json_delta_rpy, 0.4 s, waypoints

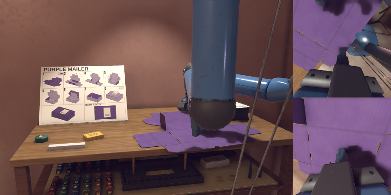R 490 -16 17, 14 24 -96, 27 -94 -19, 0. L 351 85 63, 9 -12 -99, -93 -37 -4, 0. Base. Camera -427 531 380, 93 -31 -21, -31 -95 0

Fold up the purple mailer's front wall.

{"right": {"position": {"x": -0.5, "y": 1.9, "z": -15.3}, "rotation": {"roll": 0.1, "pitch": 0.2, "yaw": -0.1}}, "left": {"position": {"x": -27.9, "y": -30.3, "z": -27.9}, "rotation": {"roll": 3.3, "pitch": 1.8, "yaw": -16.0}}}
